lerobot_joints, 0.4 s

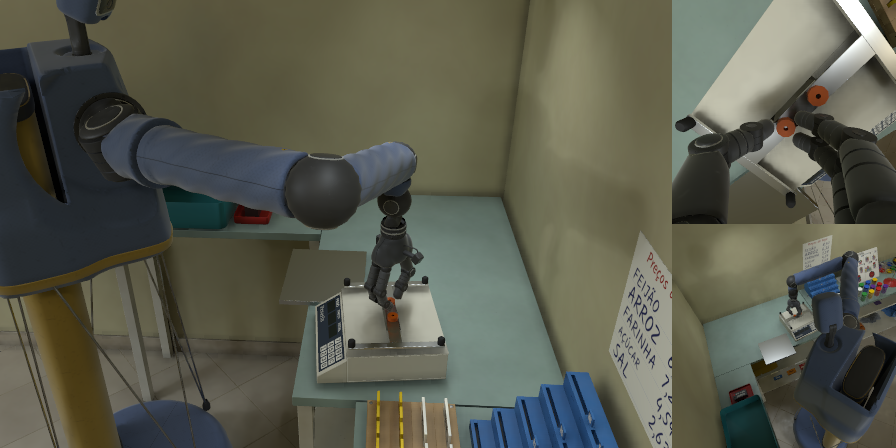R joints 111 69 -124 118 -74 -1 -58, 607 -482 132, 1 0 -100, -97 -26 -1, 24, tips 0 -24 177, 15 23 178, -15 23 178. Torso joints 746. Base. Camera -79 -1553 1048, 39 78 -49, 89 -45 -1
{"j1.pos": 110.9, "j2.pos": 68.7, "j3.pos": -124.2, "j4.pos": 117.7, "j5.pos": -73.6, "j6.pos": -0.9, "j7.pos": -58.2, "grip.pos": 16, "thumb_x.pos": 0.0, "thumb_y.pos": -24.0, "thumb_z.pos": 176.6, "index_x.pos": 15.2, "index_y.pos": 22.6, "index_z.pos": 178.0, "middle_x.pos": -15.2, "middle_y.pos": 22.5, "middle_z.pos": 177.7, "t1.pos": 745.8, "forward.pos": 0.0, "left.pos": 0.0, "turn_left.pos": 0.0}

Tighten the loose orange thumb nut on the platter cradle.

{"j1.pos": 112.4, "j2.pos": 68.5, "j3.pos": -126.2, "j4.pos": 117.9, "j5.pos": -72.6, "j6.pos": -0.3, "j7.pos": -103.4, "grip.pos": 16, "thumb_x.pos": 0.0, "thumb_y.pos": -24.2, "thumb_z.pos": 176.8, "index_x.pos": 15.2, "index_y.pos": 22.7, "index_z.pos": 178.0, "middle_x.pos": -15.2, "middle_y.pos": 22.2, "middle_z.pos": 177.8, "t1.pos": 745.7, "forward.pos": 0.0, "left.pos": 0.0, "turn_left.pos": 0.0}
